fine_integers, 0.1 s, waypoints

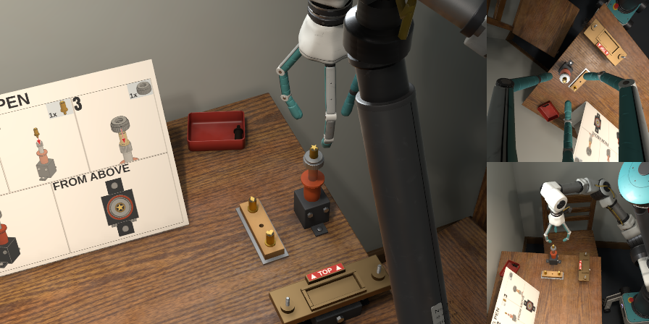R 625 -178 255, 0 0 -100, -3 100 0, 71, tips 0 -42 199, 36 21 199, -36 21 199. Base. Camera -86 353 1134, 59 -32 -74, -51 -86 -4
62515,-17776,25455,425,-31412,-39,7057,0,-4179,19946,3604,2133,19945,-3564,2103,19933,0,0,0

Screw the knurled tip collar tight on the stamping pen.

60581,-17777,27085,498,-31442,-12,7107,0,-4250,19943,3600,2123,19952,-3530,2121,19935,-11,-26,3
